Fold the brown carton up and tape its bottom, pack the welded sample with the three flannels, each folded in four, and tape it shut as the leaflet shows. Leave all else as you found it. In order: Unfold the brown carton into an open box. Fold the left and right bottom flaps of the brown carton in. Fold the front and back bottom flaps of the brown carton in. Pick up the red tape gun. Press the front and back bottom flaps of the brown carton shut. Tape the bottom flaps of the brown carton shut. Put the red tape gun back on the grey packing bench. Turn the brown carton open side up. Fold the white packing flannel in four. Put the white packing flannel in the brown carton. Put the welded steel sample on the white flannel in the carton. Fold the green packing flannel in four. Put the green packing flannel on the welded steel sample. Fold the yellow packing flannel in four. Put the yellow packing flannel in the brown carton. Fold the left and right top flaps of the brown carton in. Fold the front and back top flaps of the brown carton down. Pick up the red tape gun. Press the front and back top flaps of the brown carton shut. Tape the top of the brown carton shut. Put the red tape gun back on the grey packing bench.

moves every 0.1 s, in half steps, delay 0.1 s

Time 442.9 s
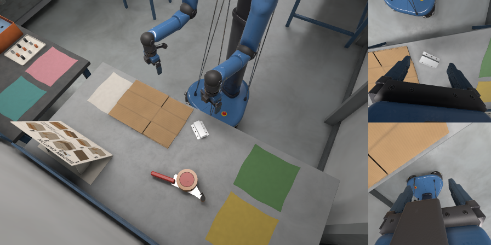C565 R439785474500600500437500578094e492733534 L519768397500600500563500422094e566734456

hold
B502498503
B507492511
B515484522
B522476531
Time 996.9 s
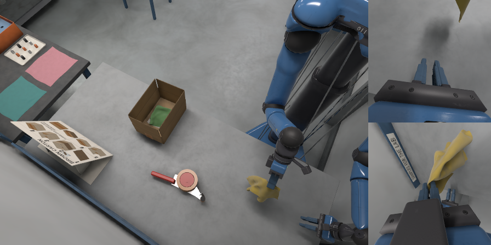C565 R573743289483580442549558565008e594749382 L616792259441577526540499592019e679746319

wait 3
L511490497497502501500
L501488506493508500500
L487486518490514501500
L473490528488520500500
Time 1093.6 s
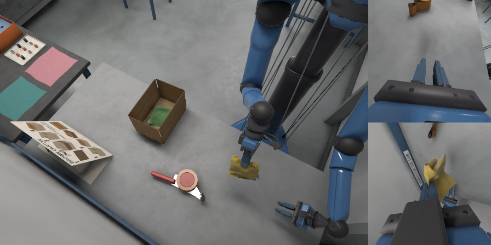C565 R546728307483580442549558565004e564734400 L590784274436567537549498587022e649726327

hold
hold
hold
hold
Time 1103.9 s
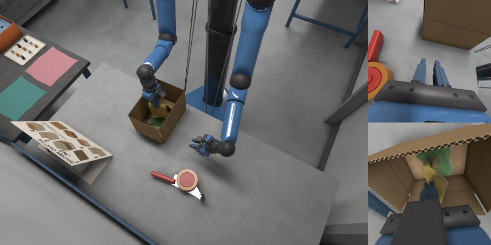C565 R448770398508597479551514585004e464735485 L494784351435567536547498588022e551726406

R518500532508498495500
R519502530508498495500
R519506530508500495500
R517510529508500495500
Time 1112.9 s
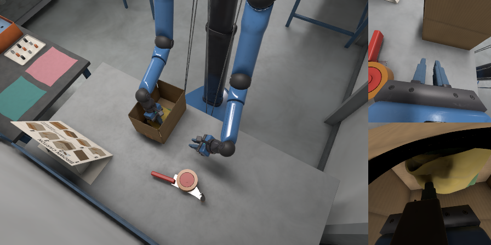C565 R450802387528593476551507586000e460733476 L494784351435567536547498588022e551726406

hold
R500498500
R501492503
R503486507
R504482512
R508480517
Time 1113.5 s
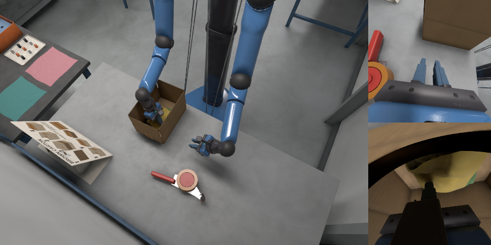C565 R451800388528593476551507586000e460733477 L494784351435567536547498588022e551726406

R511486521
R513496525
R513508525
R512516519
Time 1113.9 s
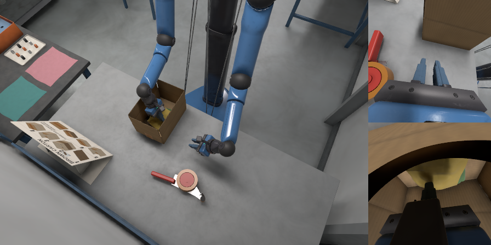C565 R453798392528593476551507586000e462735482 L494784351435567536547498588022e551726406

R509518512
R505514508
R502508504
hold
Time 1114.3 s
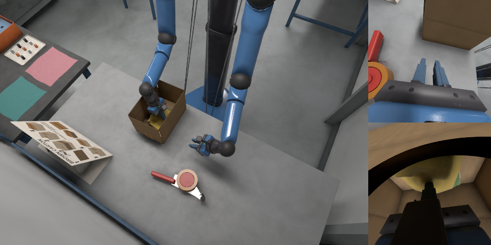C565 R455801395528593476551507586000e463735485 L494784351435567536547498588022e551726406

hold
R499500502
hold
R500502500
hold
R503502499
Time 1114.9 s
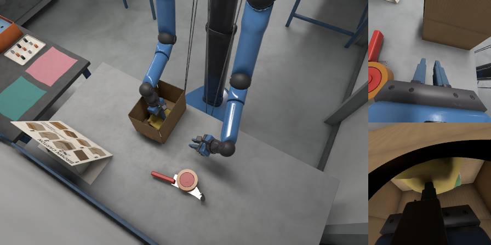C565 R455801396528593476551507586000e463735485 L494784351435567536547498588022e551726406

hold
R500502500
hold
R498504496
R497504493
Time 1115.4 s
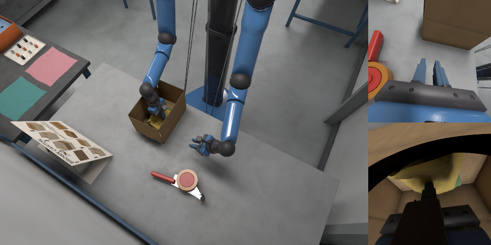C565 R455802395528593476551507586000e463735485 L494784351435567536547498588022e551726406

R496502491
R495502490
R495502490
R495504490500500500500
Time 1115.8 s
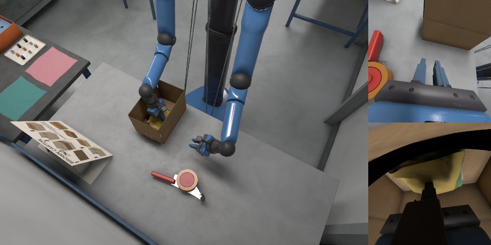C565 R454802394528593476551507586000e462735483 L494784351435567536547498588022e551726406

R495504490
R494502491
R494504491
R495504490
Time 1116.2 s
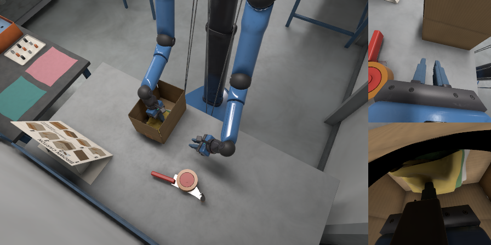C565 R453802392528593476551506586000e462734481 L494784351435567536547498588022e551726406

R495504490
R496504491
hold
R498504499
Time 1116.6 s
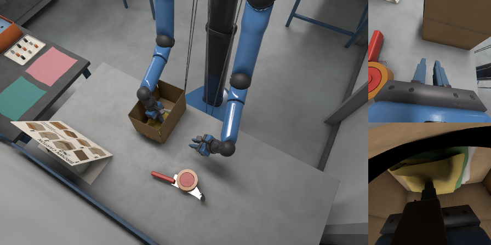C565 R452802390528593476551506586000e461734478 L494784351435567536547498588022e551726406

R498504499
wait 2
R501504503
R504504505
R505506508
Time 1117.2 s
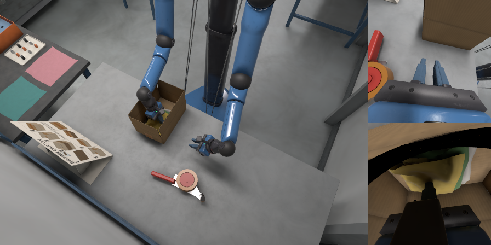C565 R452802390528593476551506586000e461734478 L494784351435567536547498588022e551726406

R505506510
R507506511
R507506511
R507506511
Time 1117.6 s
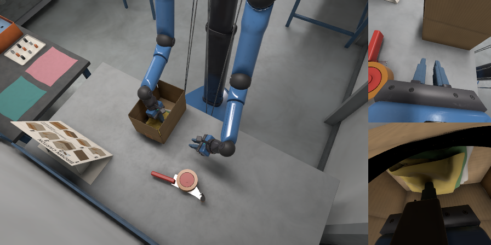C565 R453802391528593476551507586000e462734480 L494784351435567536547498588022e551726406

R507506511
R507508511
R507508511
R507506511
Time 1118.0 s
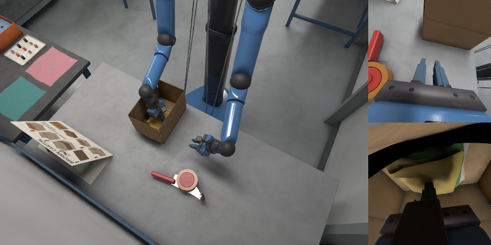C565 R454802393528593476551507586000e462735482 L494784351435567536547498588022e551726406

R505506510
hold
hold
hold
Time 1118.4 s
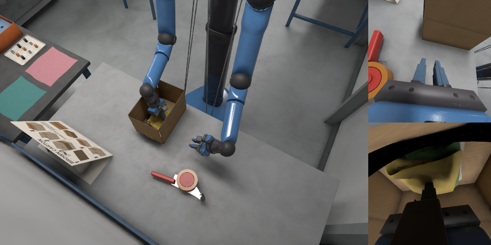C565 R455802395528593476551507586000e463735484 L494784351435567536547498588022e551726406

hold
R499494502
R497484505
R494472506501500503500
R492456505501502506500
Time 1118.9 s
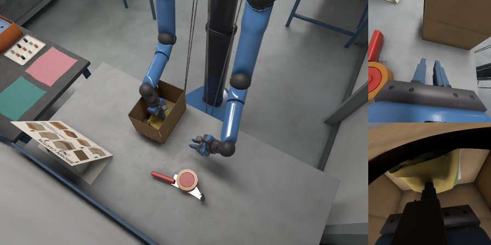C565 R455801395528593476551506586000e463735484 L494784351435567536547498588022e551726406

R489444507501502510500
R483438508501502517500
R484436507500502519500
R485436505498502518500
